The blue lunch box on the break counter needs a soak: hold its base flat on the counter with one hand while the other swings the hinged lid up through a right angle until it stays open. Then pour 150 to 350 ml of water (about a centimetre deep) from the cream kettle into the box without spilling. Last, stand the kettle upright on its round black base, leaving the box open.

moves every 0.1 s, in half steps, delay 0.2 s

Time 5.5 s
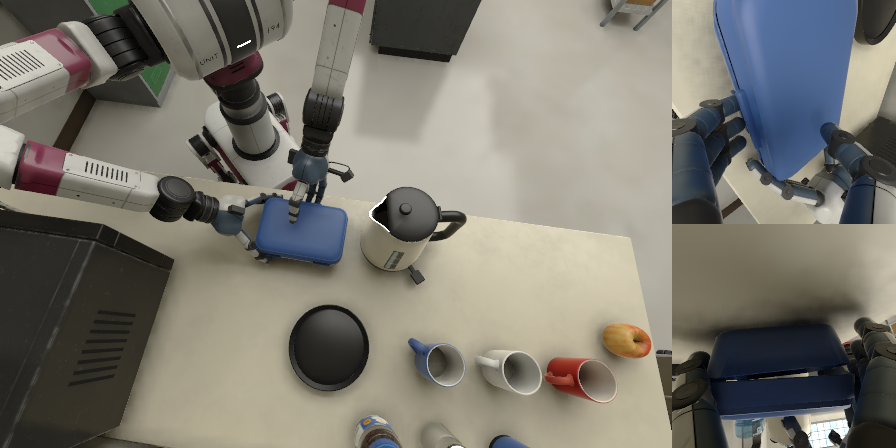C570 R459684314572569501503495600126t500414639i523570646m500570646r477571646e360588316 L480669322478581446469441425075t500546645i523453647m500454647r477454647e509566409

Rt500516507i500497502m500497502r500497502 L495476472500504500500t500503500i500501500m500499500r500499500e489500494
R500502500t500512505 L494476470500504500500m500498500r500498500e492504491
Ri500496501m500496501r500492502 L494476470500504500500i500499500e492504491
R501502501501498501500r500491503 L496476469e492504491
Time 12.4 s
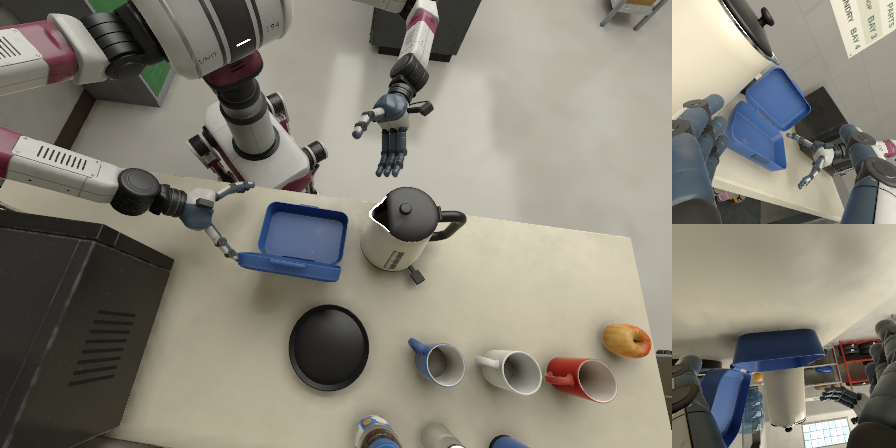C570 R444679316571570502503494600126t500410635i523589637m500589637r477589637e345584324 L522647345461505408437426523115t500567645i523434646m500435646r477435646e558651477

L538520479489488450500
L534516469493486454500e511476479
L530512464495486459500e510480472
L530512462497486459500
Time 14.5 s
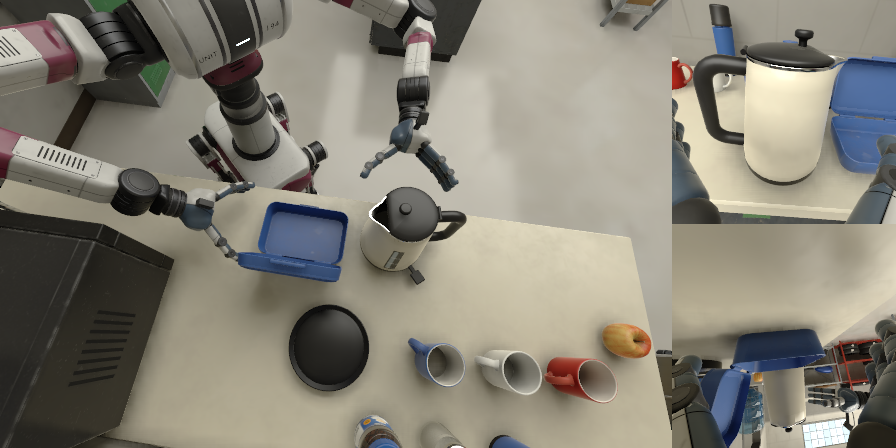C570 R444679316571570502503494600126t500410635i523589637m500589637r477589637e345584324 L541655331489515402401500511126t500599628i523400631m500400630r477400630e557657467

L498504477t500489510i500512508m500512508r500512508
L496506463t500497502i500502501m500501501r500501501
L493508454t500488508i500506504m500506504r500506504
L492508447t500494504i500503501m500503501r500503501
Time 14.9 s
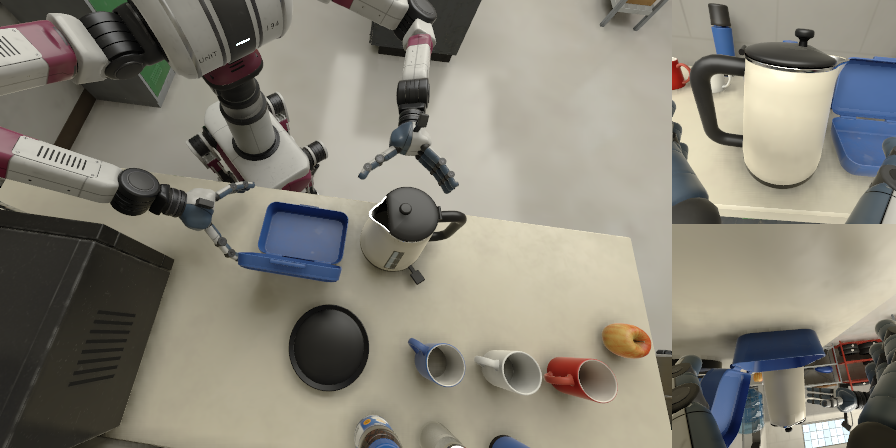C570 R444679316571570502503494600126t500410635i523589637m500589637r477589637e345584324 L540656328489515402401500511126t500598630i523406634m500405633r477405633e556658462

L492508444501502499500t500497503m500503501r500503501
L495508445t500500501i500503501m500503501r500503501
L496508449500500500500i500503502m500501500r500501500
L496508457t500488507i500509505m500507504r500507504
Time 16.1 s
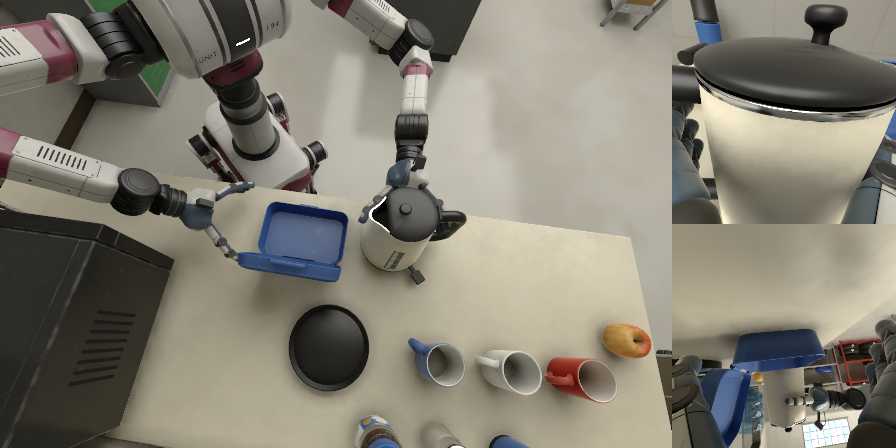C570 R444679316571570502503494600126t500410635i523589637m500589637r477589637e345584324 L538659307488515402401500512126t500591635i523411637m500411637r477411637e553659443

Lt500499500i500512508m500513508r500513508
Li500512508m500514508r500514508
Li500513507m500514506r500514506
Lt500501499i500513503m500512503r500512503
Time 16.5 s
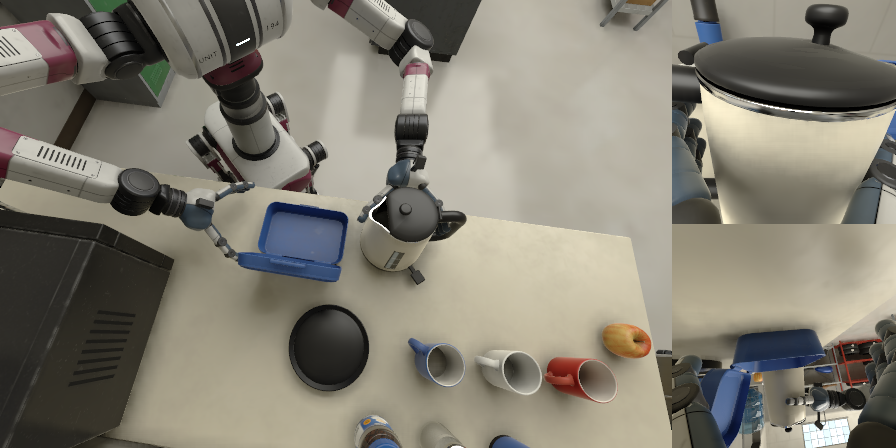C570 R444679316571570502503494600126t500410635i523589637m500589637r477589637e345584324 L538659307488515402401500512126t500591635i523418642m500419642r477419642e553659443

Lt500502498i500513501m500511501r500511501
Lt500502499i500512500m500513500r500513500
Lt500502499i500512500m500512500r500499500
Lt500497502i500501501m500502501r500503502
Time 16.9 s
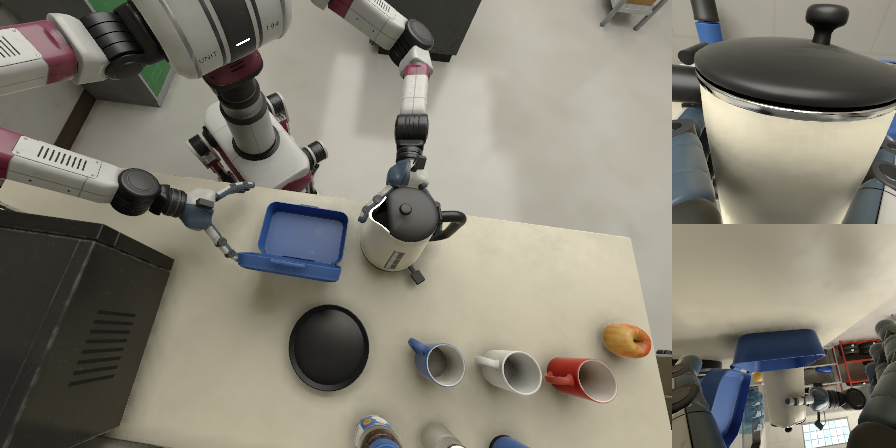C570 R444679316571570502503494600126t500410635i523589637m500589637r477589637e345584324 L538659307488515402401500512126t500592634i523435647m500434647r477432646e553659443

Lt500484508i500505502m500506502r500510503
Lt500473512i500512503m500514503r500519503
Lt500471511i500516502m500518503r500520503
Lt500470511i500523500m500526501r500527501
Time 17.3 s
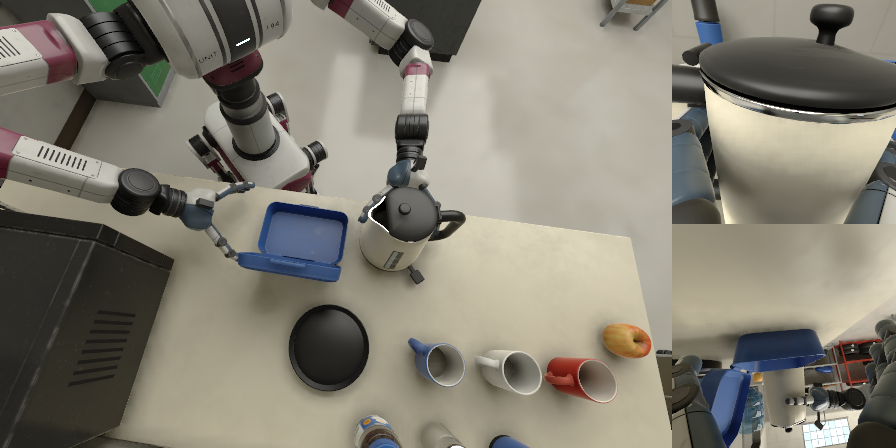C570 R444679316571570502503494600126t500410635i523589637m500589637r477589637e345584324 L538659307488515402401500512126t500585638i523440648m500438647r477436647e553659443

Lt500464512i500528498m500530499r500533499
hold
Li500526499r500531499
Lm500528499
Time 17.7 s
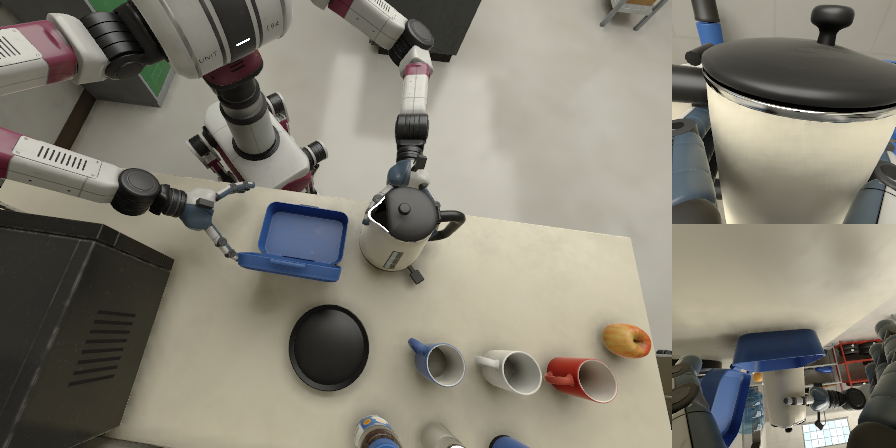C570 R444679316571570502503494600126t500410635i523589637m500589637r477589637e345584324 L538659307488515402401500512125t500583639i523442648m500440647r477437647e553659443

hold
L499494499
L500484500t500464512i500526499m500529500
L500470500
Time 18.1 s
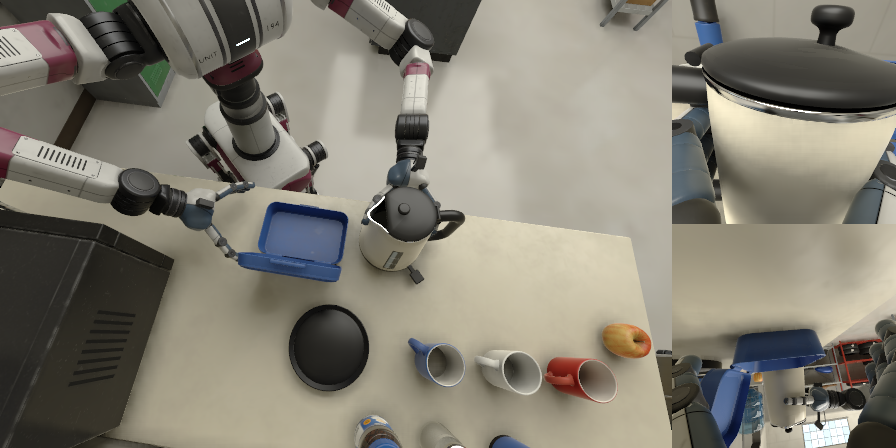C570 R444679316571570502503494600126t500410635i523589637m500589637r477589637e345584324 L538659307488515402401500512126t500584639i523442647m500440646r477437646e553659443

L499454501
L499444501
L499446501
L501458501
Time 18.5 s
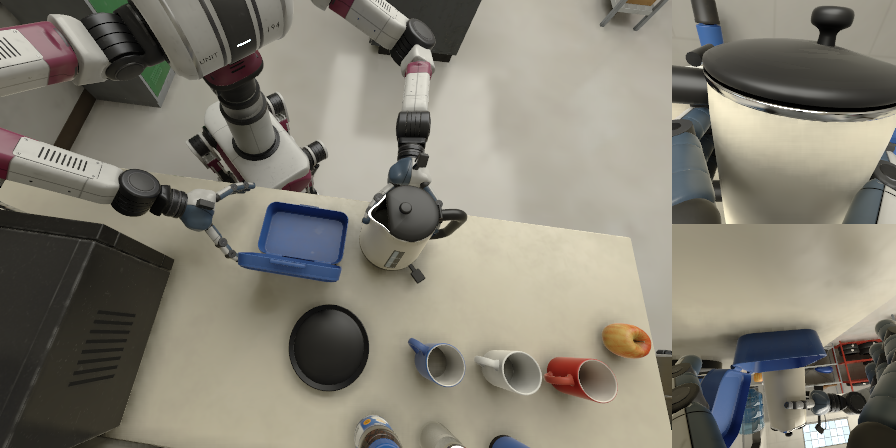C570 R444679316571570502503494600126t500410635i523589637m500589637r477589637e345584324 L538654307488515402401500512126t500584639i523442647m500440646r477437646e554657442

L500470503t500465512
hold
L499490501
hold
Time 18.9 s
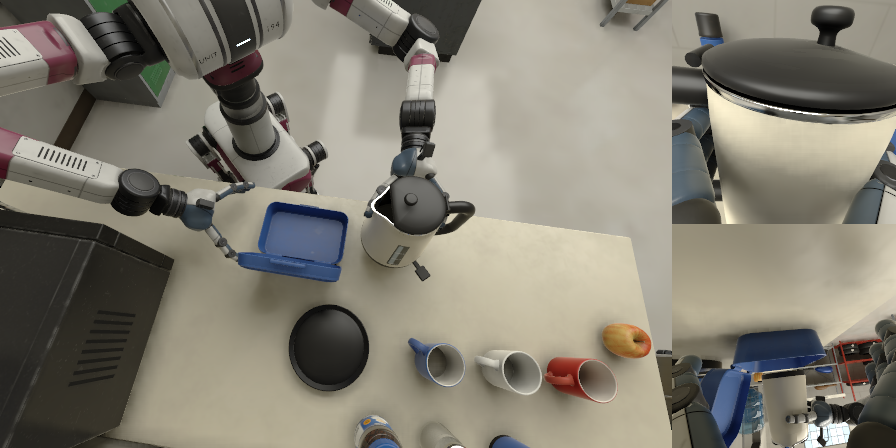C570 R444679316571570502503494600126t500410635i523589637m500589637r477589637e345584324 L538647307488515402401500512126t500584639i523442647m500440646r477437646e555654441

hold
Lt500466511r500532500
hold
L497496503
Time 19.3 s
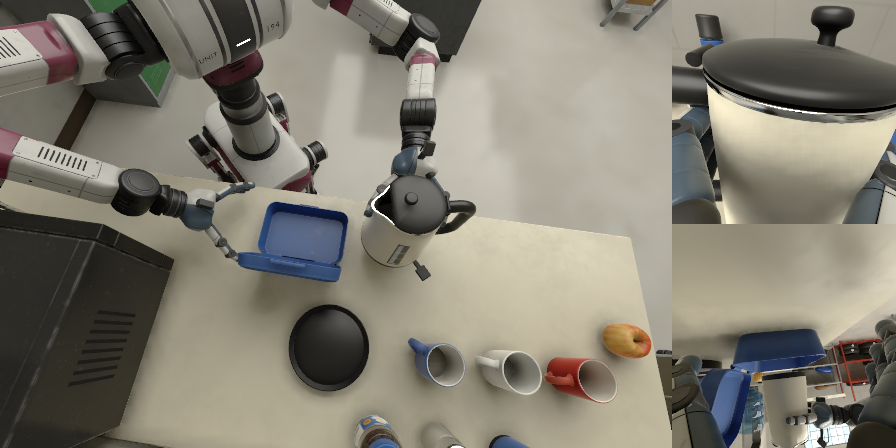C570 R444679316571570502503494600126t500410635i523589637m500589637r477589637e345584324 L538647307488515402401500512126t500584639i523442647m500440646r477437646e555654441

hold
Lt500468511m500529500
L499494501
hold
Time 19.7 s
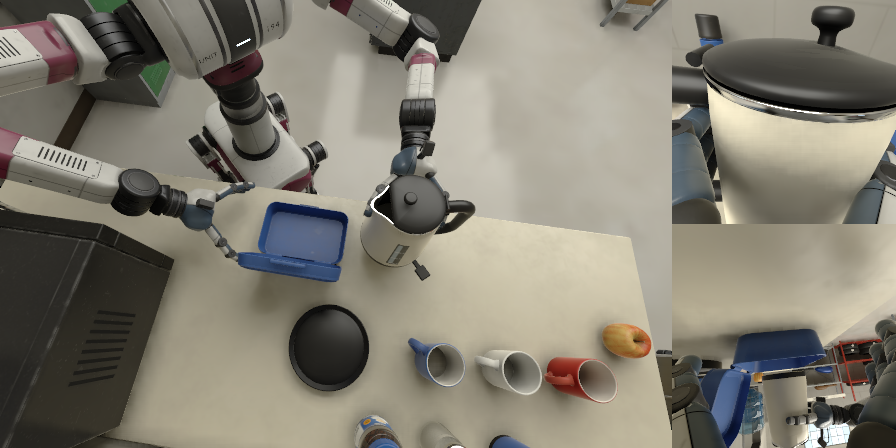C570 R444679316571570502503494600126t500410635i523589637m500589637r477589637e345584324 L538647307488515402401500512126t500584639i523442647m500440646r477438646e555654441

hold
L497492500500502494500
L494490497500506492500t500469511
L490488493498510489500
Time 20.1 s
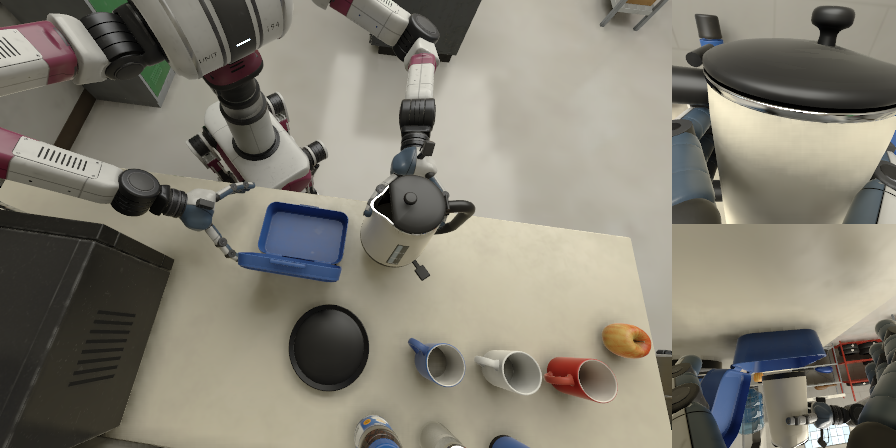C570 R444679316571570502503494600126t500410635i523589637m500589637r477589637e345584324 L538647307488515402401500512126t500584639i523443647m500440646r477438646e555653441

L488486490498516483500
L485486487498520477500
L485484484498520474500
R499500501 L481490485497520473500t500470511
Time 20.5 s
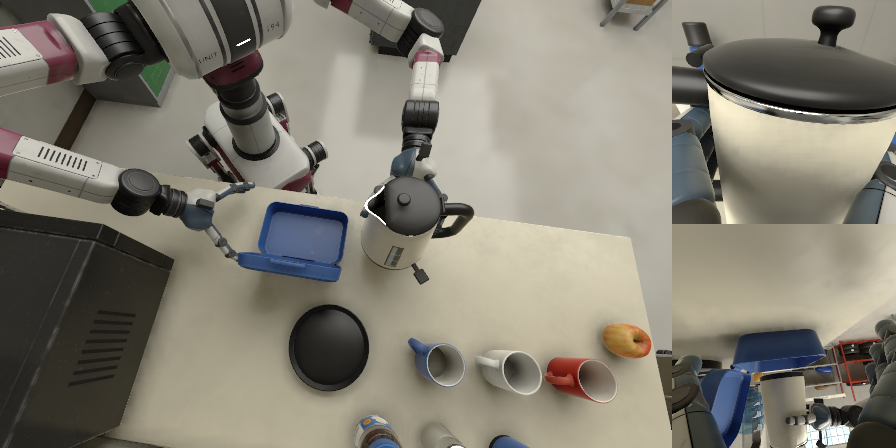C570 R444679316571570502503494600126t500410635i523589637m500589637r477589637e345584324 L536646305482515403402508519126t500585638i523443647m500440646r477438646e556647440

L476490486495520472500
L472496488494520470500
L471494489494518467500
L471494492494512467500
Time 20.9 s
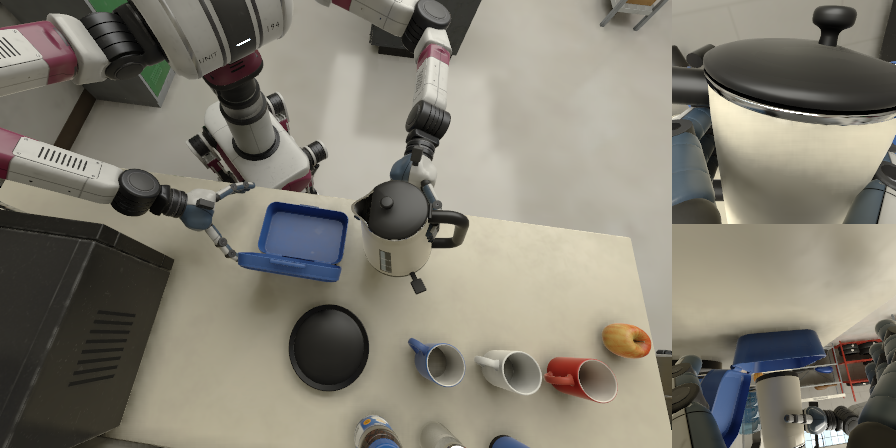C570 R444679315571570502503494600126t500410635i523589637m500589637r477589637e345584324 L531644301470517406411529534126t500586638i523443647m500441646r477439646e556642434

L473492495493508469500t500470512i500524500m500527500
L479494501493504469500
L483494505493502469500
L483494508490500468500
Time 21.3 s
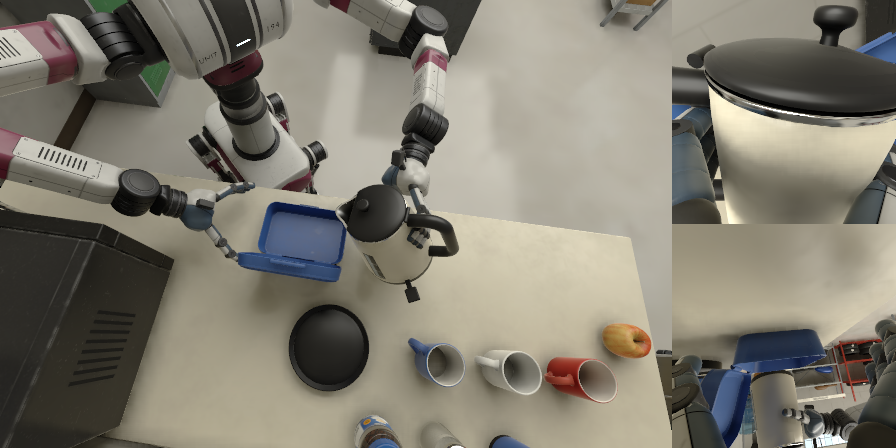C570 R444679315571570502503494600126t500410635i523589637m500589637r477589637e345584324 L525644299466520408423550540126t500587637i523444647m500441646r477439646e555640431

L481496509490500468500t500470512m500526500r500529500
L478500509491502467500
L478502509491502467500
L478506509491500467500
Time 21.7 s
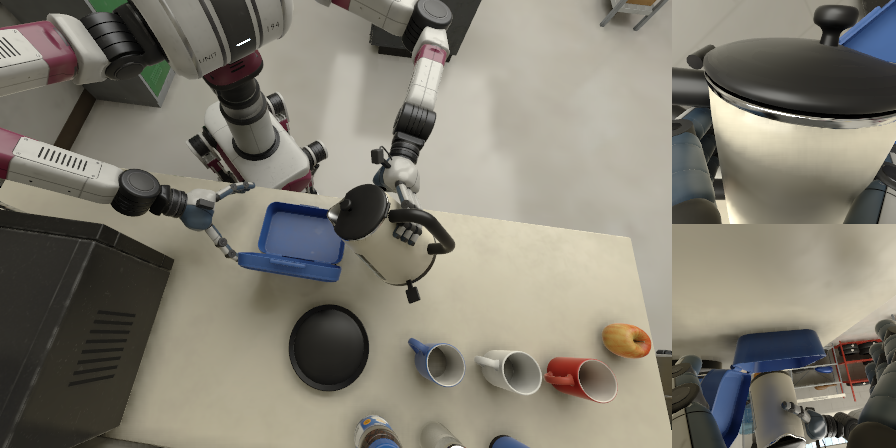C570 R444679315571570502503494600126t500410635i523589637m500589637r477589637e345584324 L521645300470521407436568536126t500587637i523444647m500442646r477440646e556636432

L480508508489500467500
L481510506489500467500t500471512m500525500r500528500
L484510506490500468500
L486508505493500471500
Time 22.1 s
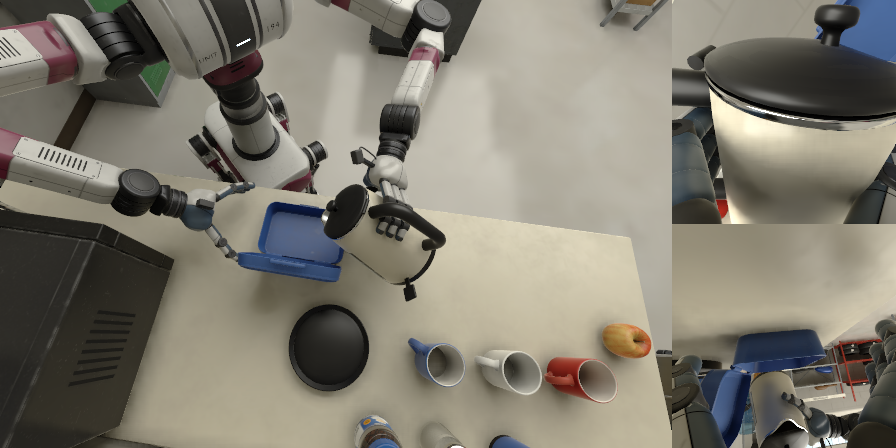C570 R444679315571570502503494600126t500410635i523589637m500589637r477589637e345584324 L517647301474522406450581532126t500588637i523445647m500443647r477440647e556640432

L488506505493500474500i500521500m500523500r500526500
L493506504494500481500
L496502504495500486500
L497498503
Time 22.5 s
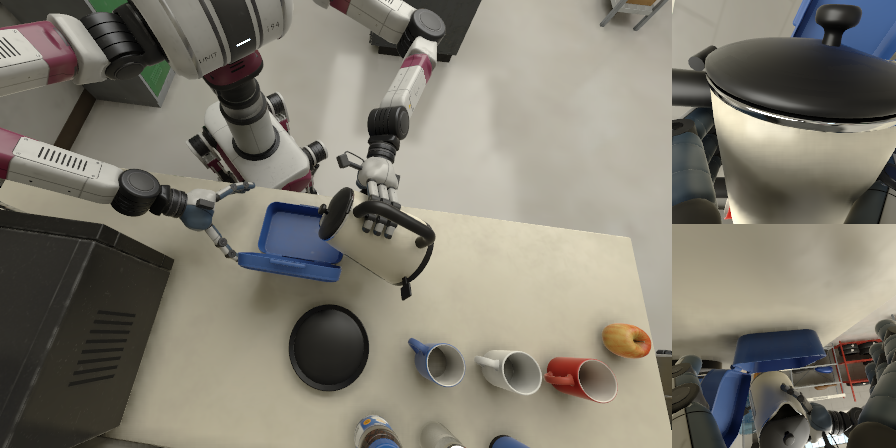C570 R444679315571570502503494600126t500410635i523589637m500589637r477589637e345584324 L514650302478521405468591527126t500589636i523446647m500443647r477441647e554646432

hold
hold
hold
L500494503497500494500
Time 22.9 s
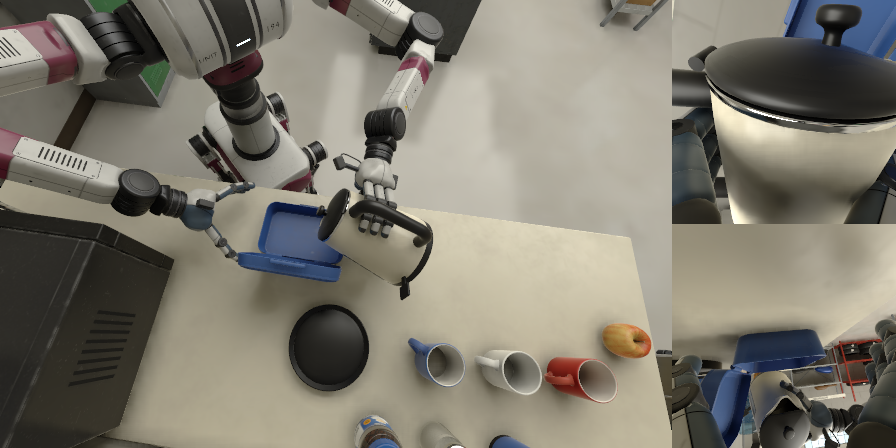C570 R444679315571570502503494600126t500410635i523589637m500589637r477589637e345584324 L514651302479520404471592526126t500589636i523446647m500443647r477441647e554647432

hold
hold
hold
hold
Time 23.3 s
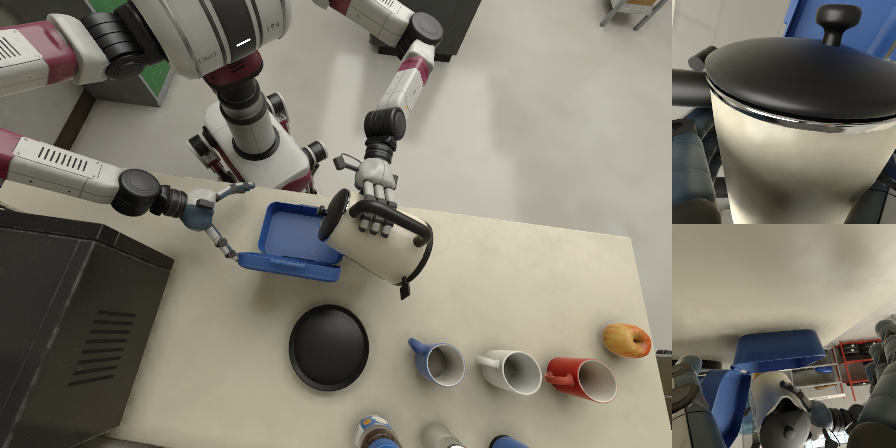C570 R444679315571570502503494600126t500410635i523589637m500589637r477589637e345584324 L514651302479520404471592526126t500589636i523446647m500443647r477441647e554647432

hold
hold
L499494501
hold
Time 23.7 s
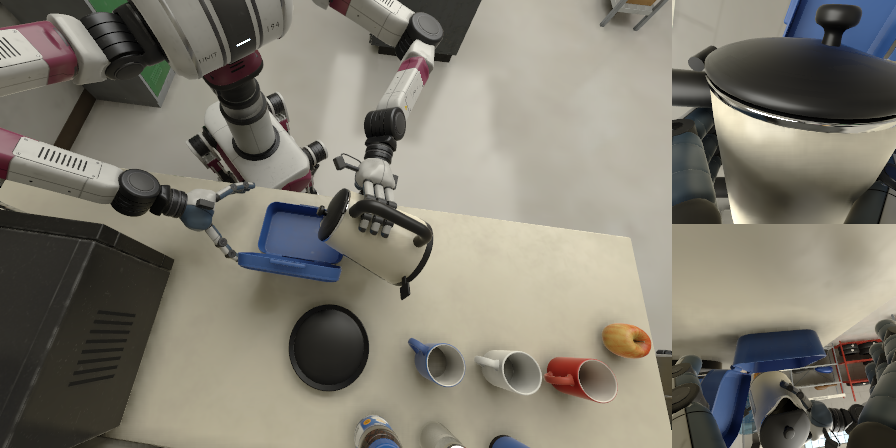C570 R444679315571570502503494600126t500410635i523589637m500589637r477589637e345584324 L514651302479520404471592526126t500589636i523446647m500443647r477441647e554647432

hold
hold
hold
hold
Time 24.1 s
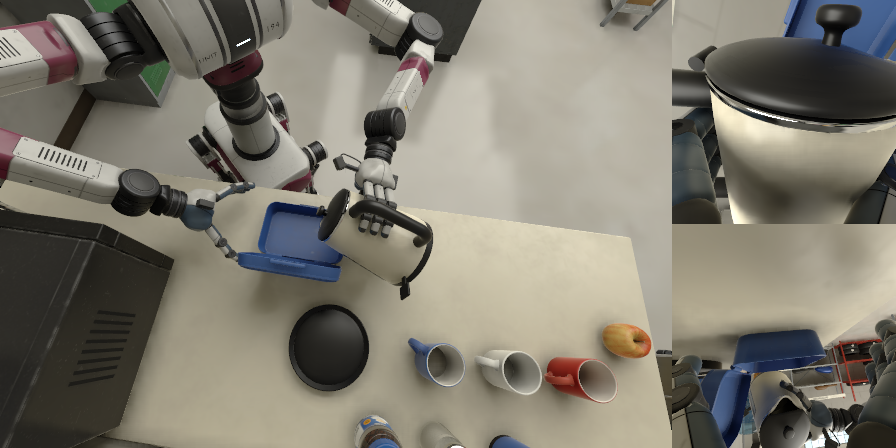C570 R444679315571570502503494600126t500410635i523589637m500589637r477589637e345584324 L514651302479520404471592526126t500589636i523446647m500443647r477441647e554647432

hold
hold
hold
L497494503498498491500
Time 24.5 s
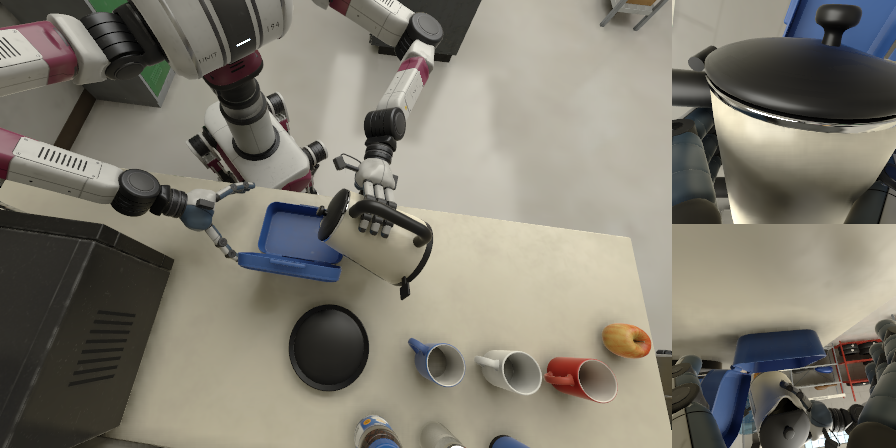C570 R444679315571570502503494600126t500410635i523589637m500589637r477589637e345584324 L514651302479520404471592526126t500589636i523446647m500443647r477441647e554647432

L497496503498496489500
L496496504495496486500
L494496503494496484500
L493492504494496481500
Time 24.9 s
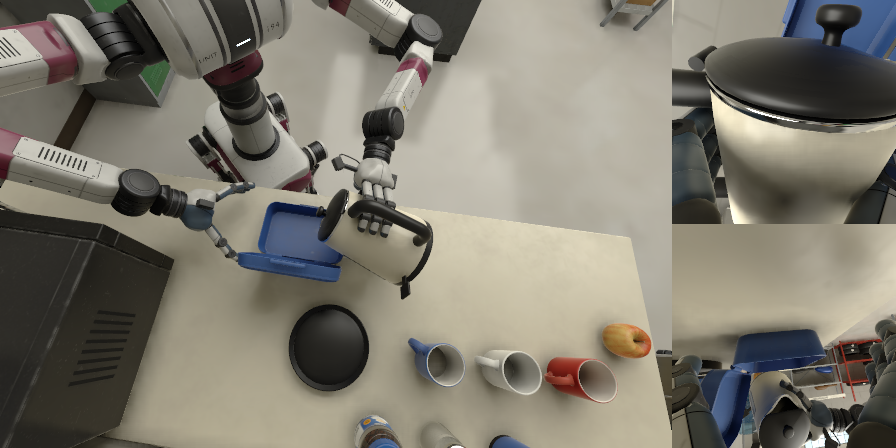C570 R444679315571570502503494600126t500410635i523589637m500589637r477589637e345584324 L514651302480520404473593525126t500589636i523446647m500443647r477441647e553648432

L491490502494498481500
L493484504495498483500
L491486505496500484500
L493486504495500486500
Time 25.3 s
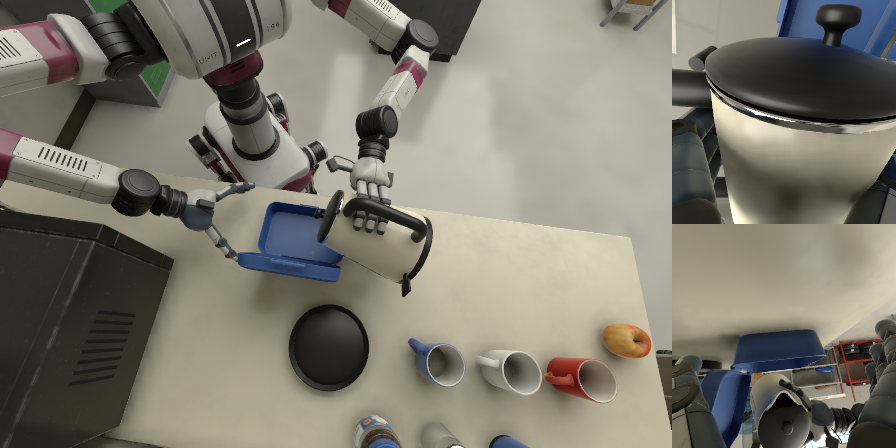C570 R444679315571570502503494600126t500410635i523589637m500589637r477589637e345584324 L513651302485518403481596521126t500589636i523446647m500444647r477442647e552651432

L493488504496500487500
L494490503498500489500t500452516i500525498m500527498r500528498
L496492504496500490500
L496492504496500490500
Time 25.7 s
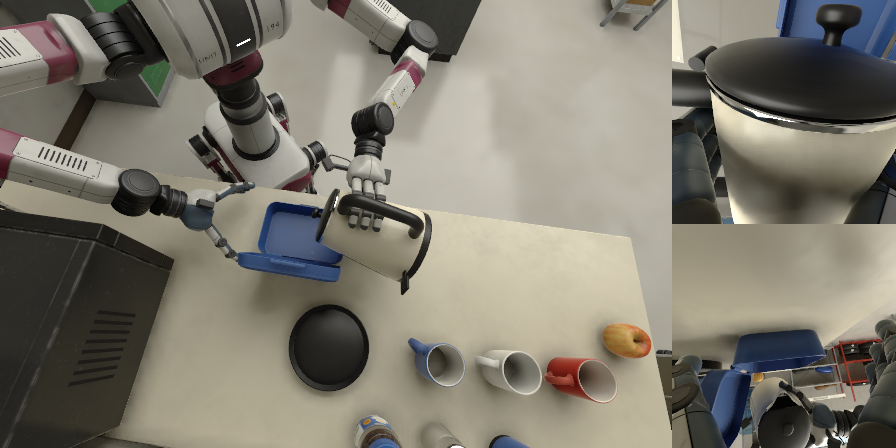C570 R444680315571570502503494600126t500410635i523589637m500589637r477589637e345584324 L511649303486517402489598519126t500589636i523446647m500444647r477442647e552651431

L496490504498500489500
L494490503
L494490503498500491500
L494490503496500490500
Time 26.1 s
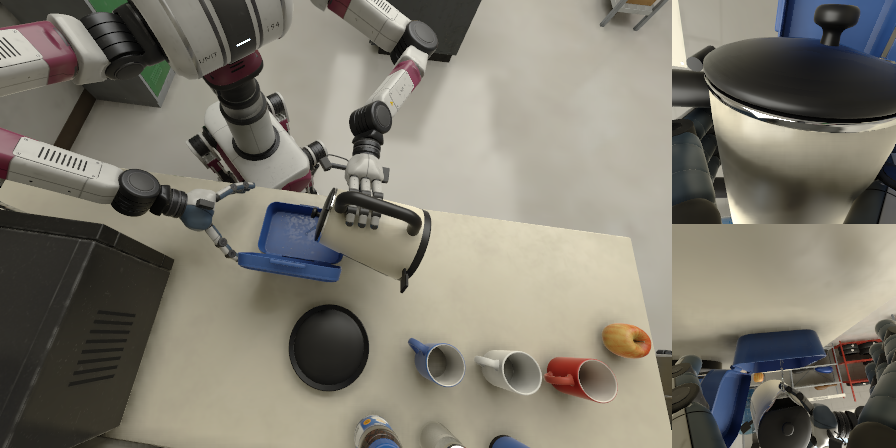C570 R444679315571570502503494600126t500410635i523589637m500589637r477589637e345584324 L511648303487517402493598518126t500588637i523445647m500443646r477441646e552651431

L496490504496500490500
L496490504496500490500
L497492503498500489500
L494492503
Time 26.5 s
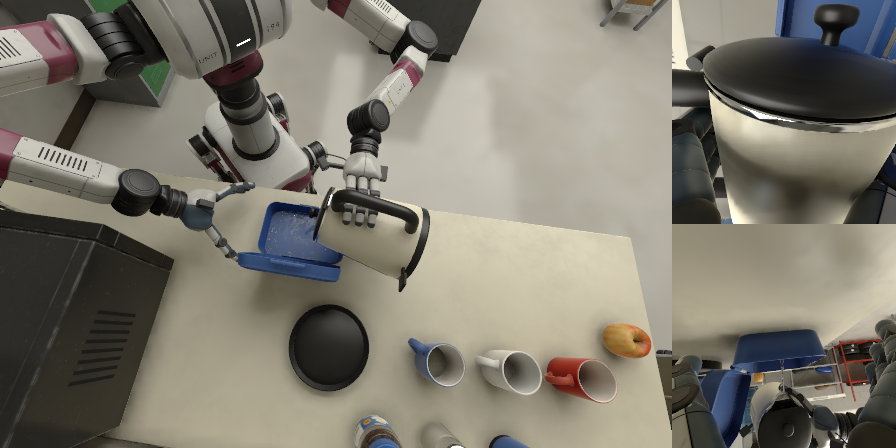C570 R444679315571570502503494600126t500410635i523589637m500589637r477589637e345584324 L510647303487516402496599516126t500587637i523445647m500443646r477440646e552652431

L494492503498500491500
L494490503496500490500
L496490504496500490500
L496492504498500491500
